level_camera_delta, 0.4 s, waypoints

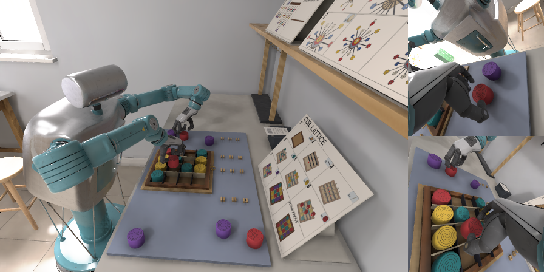R -117 535 719, 0 100 1, 75 -1 66, 25, tips 17 20 107, 16 74 108, 6 45 63. L -98 567 996, 0 100 0, 76 0 65, 33, tips 16 -14 109, 15 -80 110, 6 -43 74. Base. Camera 616, 1 51 86, 100 -1 0

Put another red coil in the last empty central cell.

R501524498500500500485t500506499i501494499m500500500 L500512500500500500501t500499500i500500500m500500500
